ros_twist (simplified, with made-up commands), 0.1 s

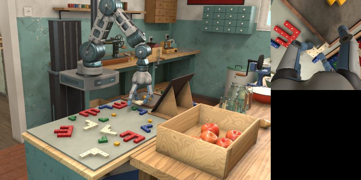R 484 8 64, 0 -1 -100, 100 0 0, 31, tips 0 -25 157, 98 0 156, 0 26 157, -99 0 155. Base. Camera 1306 -1052 507, -61 74 -28, 77 64 3

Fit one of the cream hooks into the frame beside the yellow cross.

twist: {linear: {x: -0.110, y: 0.192, z: -0.001}, angular: {x: 0.00, y: 0.00, z: 0.00}}
gripper: {position: 0.016}
thumb: {thumb_x: 0.000, thumb_y: 0.000, thumb_z: 0.000}
index: {index_x: 0.000, index_y: 0.000, index_z: 0.000}
middle: {middle_x: 0.000, middle_y: 0.000, middle_z: 0.000}
ring: {ring_x: 0.000, ring_y: 0.000, ring_z: 0.000}
cmd_vel: {linear: {x: 0.000, y: 0.000}, angular: {z: 0.00}}
